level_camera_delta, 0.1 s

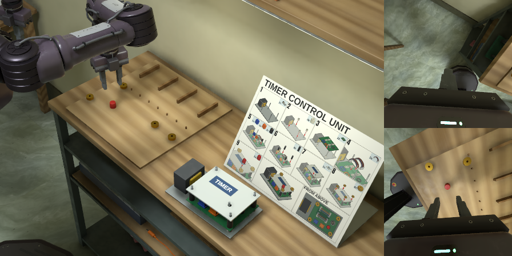R -260 1191 1559, 0 100 0, 89 0 46, 40. L -598 1173 1787, 0 100 0, 89 0 -45, 0. Base. Camera 1307, 0 66 75, 100 0 0

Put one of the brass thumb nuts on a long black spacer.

R495501502500492500500 L500500500500500500501 B500500500
